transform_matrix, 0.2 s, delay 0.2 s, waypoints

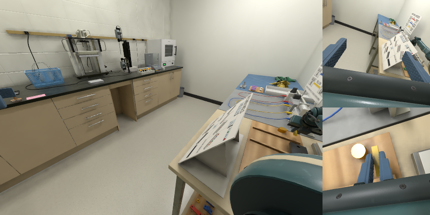R 170 -926 61, 19 -60 -78, -96 -29 -1, 12. L 412 139 386, 34 -94 -7, -93 -35 13, 110. Base. Camera 110 -42 466, 78 -40 -49, -46 -89 0
right matrix: 0.218 -0.958 0.187 0.170 -0.748 -0.287 -0.599 -0.926 0.627 -0.009 -0.779 0.061; gripper: 0.012
left matrix: 0.144 -0.929 0.340 0.412 -0.022 -0.347 -0.938 0.139 0.989 0.128 -0.070 0.386; gripper: 0.110
base: 0.000 0.000 0.000

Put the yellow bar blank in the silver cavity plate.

right matrix: 0.394 -0.856 0.335 0.181 -0.663 -0.517 -0.542 -0.880 0.637 -0.009 -0.771 0.157; gripper: 0.010
left matrix: 0.144 -0.929 0.340 0.412 -0.021 -0.347 -0.938 0.139 0.989 0.127 -0.070 0.386
base: 0.000 0.000 0.001
